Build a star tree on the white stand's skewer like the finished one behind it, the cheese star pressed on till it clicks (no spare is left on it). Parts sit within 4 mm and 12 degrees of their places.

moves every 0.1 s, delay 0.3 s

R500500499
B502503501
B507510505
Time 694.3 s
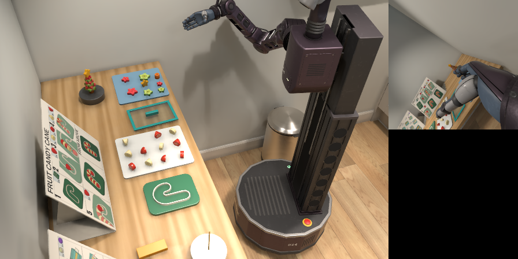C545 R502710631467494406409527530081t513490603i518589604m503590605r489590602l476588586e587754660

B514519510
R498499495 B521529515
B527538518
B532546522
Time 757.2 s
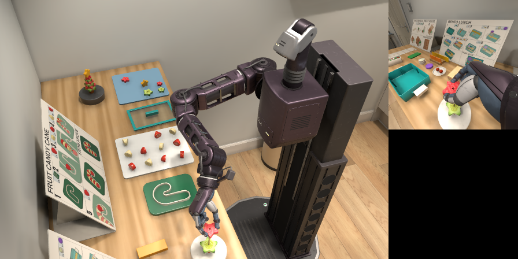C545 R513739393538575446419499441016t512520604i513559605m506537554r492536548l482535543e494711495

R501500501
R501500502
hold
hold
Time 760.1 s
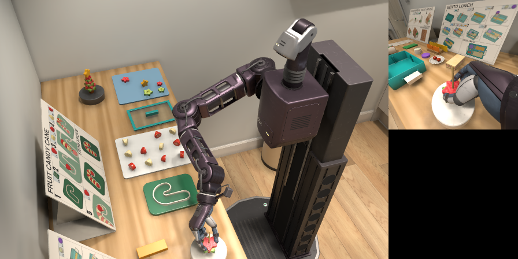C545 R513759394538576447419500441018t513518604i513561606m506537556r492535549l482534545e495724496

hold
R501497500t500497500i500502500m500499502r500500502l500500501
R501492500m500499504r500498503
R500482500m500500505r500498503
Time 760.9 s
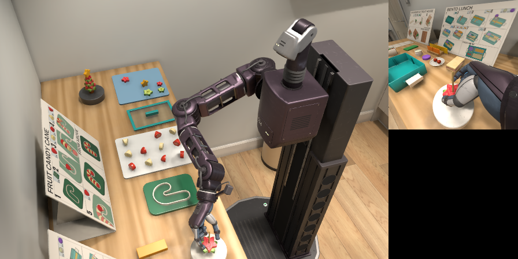C545 R513754394538576447419500441025t513513604i513565605m506537560r492533552l482534546e495723496

R497465510500502500500t499498500i499502500e494475508
R492476521500505500500e490475519
R486489533500507500500e488480528
R481497544500509500500e486489539
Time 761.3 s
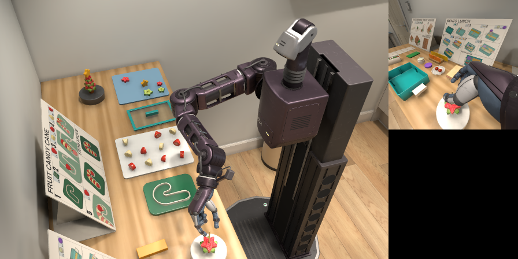C545 R512738395538576447418500442018t513519604i513561605m506537561r492534555l482533549e493712496

R478501551501510500500t500499500
R477502553501510500500
R476502553501511501500
R477502553501511500500e495501551
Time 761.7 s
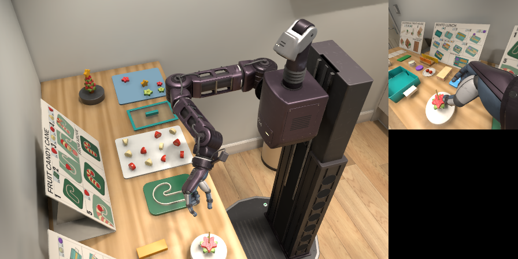C545 R506733409532576443413500451023t512515604i512564605m506537562r492533556l482533550e489704506

R477502554501511500500e499499551
R477503554501511500500e502500552
R477503553502511500500e505502552
R476503554502512500500e509501553
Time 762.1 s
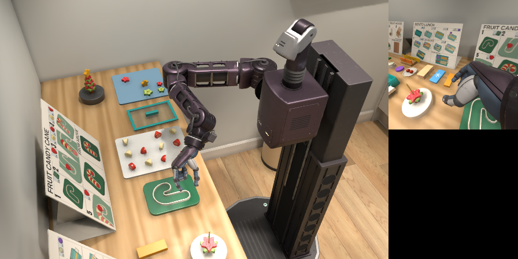C545 R496734430523576439406500465023t512515604i512564605m506537562r492533556l482533550e485705526

R477502554501512500500e513500553
R478503554501511501500e517499553
R479503553501511501500e521500550
R480504554501511500500e525500549
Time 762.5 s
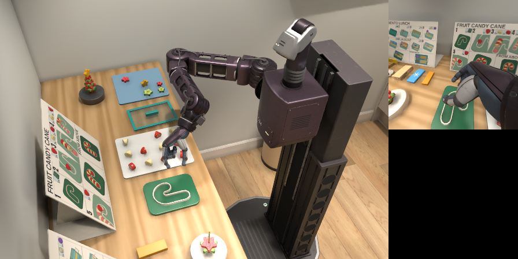C545 R486735453513577438402500481023t512515604i512564605m506537562r492533556l482533550e487705548

R481505554501511500500
R482505554501511500500
R483506555502512500500
R484507556502512500500
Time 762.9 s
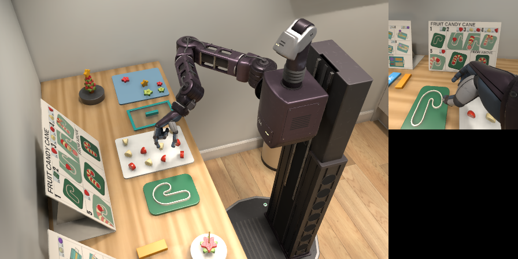C545 R476737475502577437400500496023t512515604i512564605m506537562r492533556l482533550e496705569

R485507555501511500500
R486508555501511500500
R487509555501511500500
R488509556501512500500
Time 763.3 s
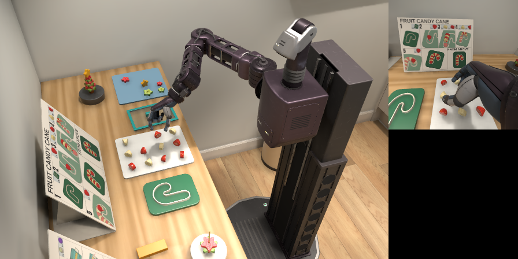C545 R469739498492578438401500512023t512515604i512564605m506537562r492533556l482533550e509707586

R489509556501512500500
R491510556501511500500
R492512556501511499500
R493512556501511499500
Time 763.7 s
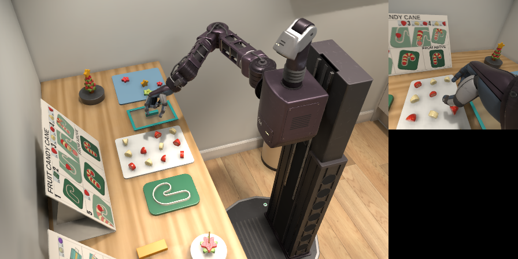C545 R463743521483579441404500528023t512515604i512564605m506537562r492533556l482533550e526707598

R493512556501511500500
R494513556501511500500
R496513556501511500500e523498506
R497514556501511500500e521499504
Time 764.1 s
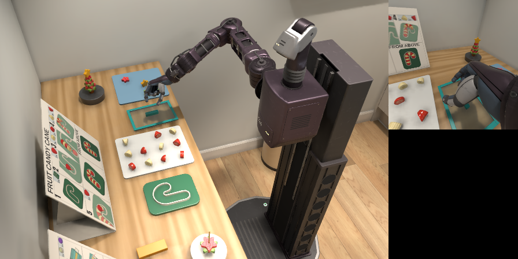C545 R460748544475580445409500542023t512515604i512564605m506537562r492533556l482533550e540705604

R498514555501511500500e518498503
R499516555501511499500e513499502
R500516555501511499500
R500514550501510500500
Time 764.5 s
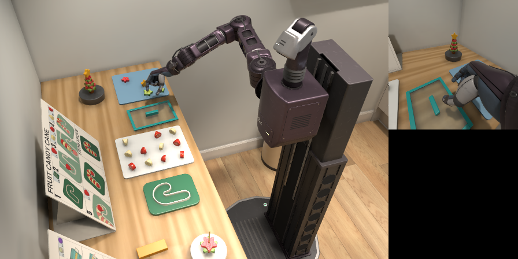C545 R458753568467580450417500555023t512515604i512564605m506537562r492533556l482533550e550704606

R501512543501509500500
R501509531501507500500
R500506520
R500503511501502500500
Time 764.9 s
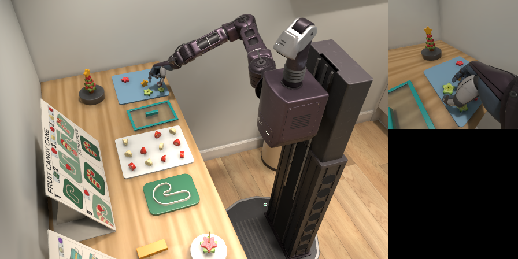C545 R458759589461581456425500566023t512515604i512564605m506537562r492533556l482533550e555703607

hold
R500500500500501500500
hold
hold
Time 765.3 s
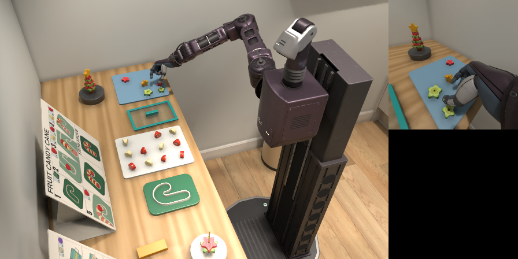C545 R458762598458581458429500570023t512515604i512564605m506537562r492533556l482533550e555703607

hold
hold
R500499497
R499499497
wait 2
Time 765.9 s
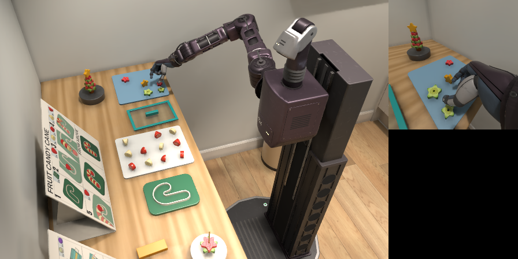C545 R458762598458581458429500571023t512515604i512564605m506537562r492533556l482533550e555703607

hold
R497503496
R494506492
R489511487500499500500
R485514485
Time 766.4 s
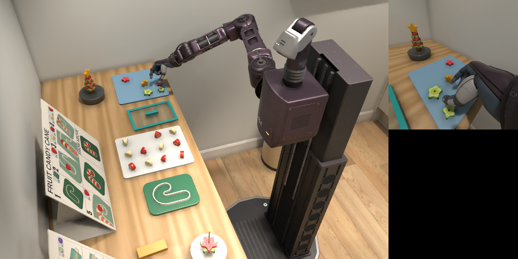C545 R457762597458581458429500571023t512515604i512564605m506537562r492533556l482533550e555703607

R486517485
R490517489i500499500
R495515493t501505500i501496500r500501499l500500499
R498511497t500503500i500497500r500501500l500499500
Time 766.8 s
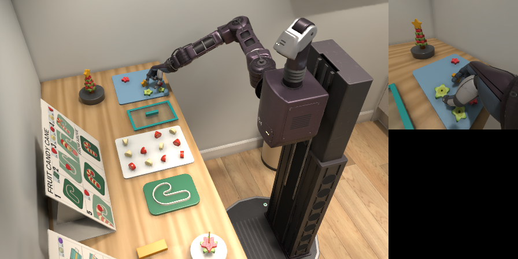C545 R453767592459581458429500570023t512515604i512564605m506537562r492533556l482533550e550705606

R500506499t500504500i500497500
R501502499500499500500t500499500i500501500
Rt500499500i500500501
Rt500504500i500496500
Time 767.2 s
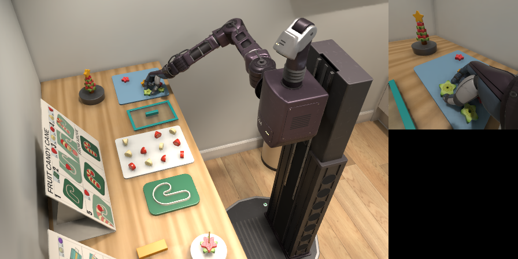C545 R451772590459581458429500570019t513518604i513561605m506537562r492534555l482533550e544707605

Ri500495500
Ri500494500
Rt500499500i500499500
Rt500504499i501495499r500500499l501501499
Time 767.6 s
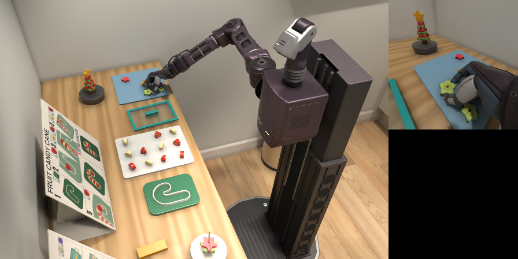C545 R451773590459581457428500569016t513520604i513559605m506537562r492534556l482532550e544707605

Rt500510498i501491498m500500497r500500498l501501498
Rt501513497i502489497r500500497
Rl500500498
Rt501512497i501488497m500500497r500500498l500500498
Rr500500498l500500498
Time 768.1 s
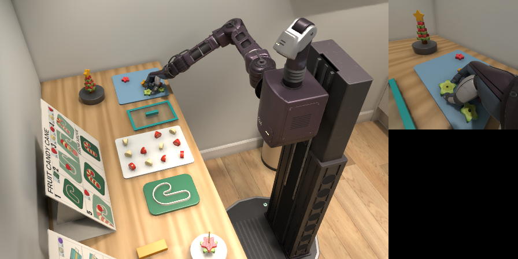C545 R451773590459581458428500569013t513521604i513557605m506537561r492534555l482533549e544707605

Rm500500497r500500498l500500498
hold
R500497499m500500498r500500498l500501498
R500492499
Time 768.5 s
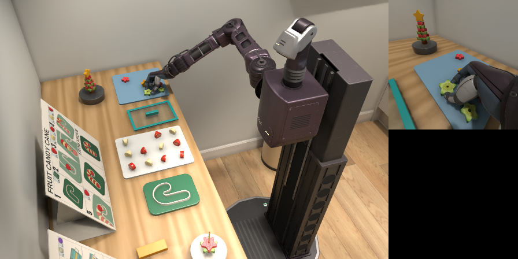C545 R451773590459581458428500569012t513522604i512556605m506537558r492534552l482533547e544707605

R500483499m500500498r499500498l500501498
R500472499
R500463498
R500458494m500501499r500501499l500501499
